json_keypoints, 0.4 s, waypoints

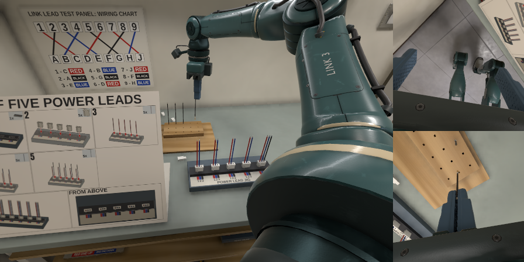R 513 -451 159, 0 2 -100, 54 -84 -2, 1. L 461 233 268, 0 0 -100, 0 -100 0, 110. Base. Head -43 35. Camera 94 -59 404, 60 -55 -58, -68 -73 0
{"right": {"points": [512.7, -453.6, 278.6, 507.4, -442.0, 158.8, 519.0, -460.1, 158.4]}, "left": {"points": [461.0, 233.3, 388.5, 461.0, 168.2, 268.6, 460.7, 298.2, 268.4]}, "base": [0.0, 0.0, 0.000], "head": [-0.746, 0.613]}

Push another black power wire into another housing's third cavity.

{"right": {"points": [365.0, -437.6, 285.4, 359.6, -427.3, 165.6, 370.4, -444.1, 165.3]}, "left": {"points": [460.4, 232.9, 389.2, 460.4, 167.8, 269.2, 460.3, 297.8, 269.2]}}
